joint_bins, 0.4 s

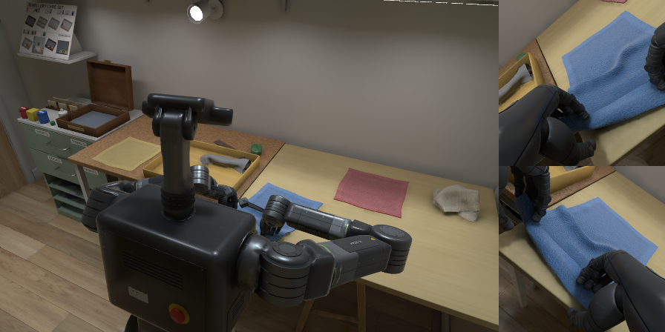R joints 78 37 -89 125 40 -72 86, 414 -29 773, -12 20 -97, 98 19 -8, 36, tips 15 21 124, 21 72 125, 4 72 125, -12 72 121, -27 74 109. L joints 55 44 -58 128 35 -85 61, 447 120 798, -2 -8 -100, -99 15 0, 30, tips 15 -24 124, 22 -69 126, 4 -69 125, -13 -70 122, -28 -71 110. Torso joints 200. Base. Camera -379 -359 1602, 76 36 -54, 43 -90 -1

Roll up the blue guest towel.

127 134 128 130 129 131 125 97 128 128 128 128 128 128 128 128 128 128 128 128 128 128 128 123 125 125 131 115 130 133 80 128 128 128 128 128 128 128 128 128 128 128 128 128 128 128 128 128 128 128
